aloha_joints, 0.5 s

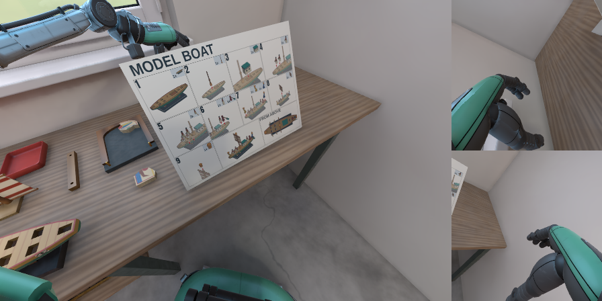R joints 85 100 -11 130 93 -85 33, 418 -341 348, 33 -11 -94, 94 1 33, 96, tips 15 -12 123, 21 106 124, 4 106 125, -13 107 122, -28 104 102. L joints 125 56 -102 76 111 -35 -41, 753 296 170, 49 6 -87, -62 72 -30, 73, tips 15 -3 125, 24 -91 126, 6 -91 125, -10 -41 66, -21 -39 59. Torso joints 106. Base. Camera 225 17 365, 61 16 -77, 18 -98 -6
[2.186, 0.982, -1.789, 1.322, 1.932, -0.611, -0.722, 0.76, 0.015, -0.003, 0.125, 0.024, -0.091, 0.126, 0.006, -0.091, 0.125, -0.010, -0.041, 0.066, -0.021, -0.039, 0.059, 1.485, 1.751, -0.194, 2.262, 1.629, -1.492, 0.580, 1.00, 0.015, -0.012, 0.123, 0.021, 0.106, 0.124, 0.004, 0.106, 0.125, -0.013, 0.107, 0.122, -0.028, 0.104, 0.102, 0.106, 0.000, 0.000, 0.000]

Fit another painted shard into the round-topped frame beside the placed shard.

[2.040, 0.965, -1.676, 1.250, 2.170, -0.991, -1.373, 0.77, 0.015, -0.002, 0.125, 0.024, -0.091, 0.125, 0.006, -0.091, 0.125, -0.010, -0.041, 0.066, -0.022, -0.039, 0.059, 1.486, 1.753, -0.198, 2.262, 1.629, -1.490, 0.579, 1.00, 0.015, -0.012, 0.123, 0.021, 0.106, 0.124, 0.004, 0.106, 0.125, -0.013, 0.107, 0.122, -0.028, 0.104, 0.102, 0.106, 0.000, 0.000, 0.000]
